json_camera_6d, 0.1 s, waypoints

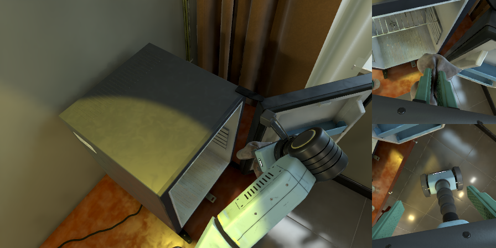R 469 45 509, 6 55 83, 98 -17 4, 110. L 191 70 620, -15 9 99, 92 -34 17, 11. Camera 1785, -6 -55 -83
{"right": {"position": [0.469, 0.045, 0.509], "rotation": [-0.165, -0.816, 0.555, 0.985, -0.170, 0.044], "gripper": 0.110}, "left": {"position": [0.191, 0.070, 0.620], "rotation": [-0.352, -0.936, 0.035, 0.925, -0.341, 0.169], "gripper": 0.011}}

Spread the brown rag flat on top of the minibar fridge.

{"right": {"position": [0.469, 0.045, 0.508], "rotation": [-0.165, -0.816, 0.555, 0.985, -0.169, 0.044], "gripper": 0.110}, "left": {"position": [0.188, 0.039, 0.574], "rotation": [-0.339, -0.940, 0.027, 0.929, -0.330, 0.166], "gripper": 0.007}}
